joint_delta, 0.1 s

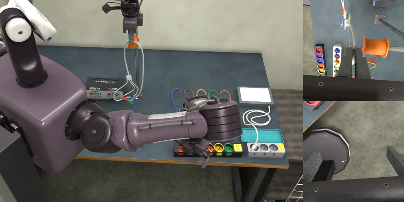R joints -53 123 19 116 -48 2 138, 385 -338 181, 0 0 -100, 0 -100 0, 110. L joints 132 7 -126 78 -71 47 -82, 542 55 453, 0 0 -100, 84 55 -1, 5. Torso joints 869. Base. Camera -301 -648 1297, 55 39 -74, 59 -81 0

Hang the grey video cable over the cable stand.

R501499499501500500500500 L489492468460507506465496 B500500500
